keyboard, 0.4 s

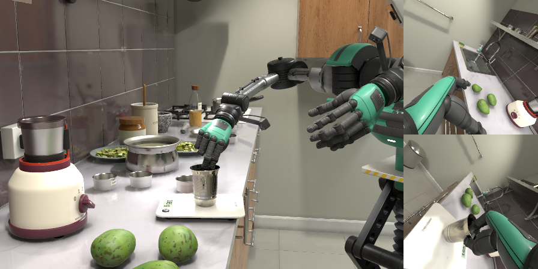R 13 311 1152, -40 90 -15, -15 -22 -96, 0, tips 17 37 124, 25 52 126, 8 53 125, -10 43 56, -22 42 51. L 217 141 872, -86 44 26, 21 -15 97, 96, tips 15 12 123, 21 -106 124, 4 -106 125, -13 -107 122, -28 -104 102. Camera 1318, 0 19 98, 100 0 0

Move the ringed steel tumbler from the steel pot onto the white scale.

R> z12 thumb -1 -9 0 index 0 10 0 middle 0 10 0 ring 0 1 2 little 0 0 1
